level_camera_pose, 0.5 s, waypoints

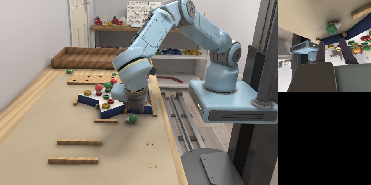R 14 351 717, 14 86 48, -96 -1 29, 35. Base. Camera 1181, 1 38 92, 100 -3 0
R504588429514586548404499529035 B500500500

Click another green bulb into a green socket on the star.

R505588434451575544432498427035
